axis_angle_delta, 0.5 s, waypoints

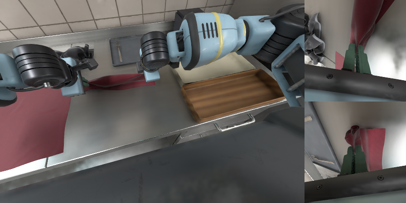R 560 -84 42, 55 2 -83, -83 -2 -55, 3. L 553 172 51, 55 1 -83, -83 -1 -55, 4. Base. Head -14 57. Camera 192 -17 387, 52 -13 -84, -25 -97 0

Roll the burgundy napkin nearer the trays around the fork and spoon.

right position: -2.1 -0.1 -0.5; rotation: 0.05 -1.00 -0.04 9.6; gripper: 0.0
left position: -2.5 0.0 -0.5; rotation: -0.02 -1.00 0.00 9.8
base: 0.0 0.0 0.0
